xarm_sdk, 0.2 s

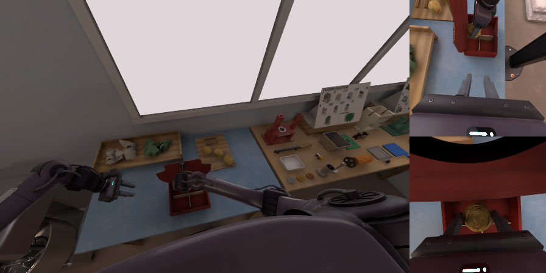R 433 5 98, 31 -2 -95, -6 -100 0, 67. L 422 243 224, -4 -50 -87, -100 9 0, 28. Base. Head -16 50. Camera 129 -19 863, 61 -18 -77, -27 -96 0
right.set_servo_cartesian([433.0, 4.5, 98.2, 179.7, -18.0, -3.2])
right.set_gripper_position(517)
left.set_servo_cartesian([422.2, 242.5, 224.1, -180.0, -29.9, -95.0])
left.set_gripper_position(218)
base.move(0.0, 0.0, 0.0)
head.move(-16.0, 50.1)

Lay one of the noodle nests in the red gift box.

right.set_servo_cartesian([439.5, 35.6, 97.4, 179.5, -18.1, -3.7])
right.set_gripper_position(506)
left.set_servo_cartesian([422.2, 242.3, 224.3, -180.0, -29.9, -95.0])
base.move(-0.1, 0.1, 0.0)
